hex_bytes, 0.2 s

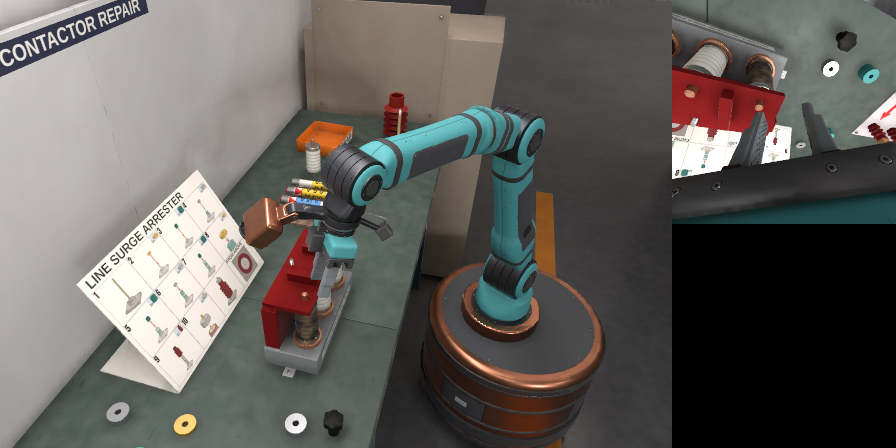R -34 637 673, -26 96 -12, 29 -4 -96, 40. Camera 878, -1 60 80, 100 1 0

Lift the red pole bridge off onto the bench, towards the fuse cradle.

7CE66F79993F7E3A8CA1F
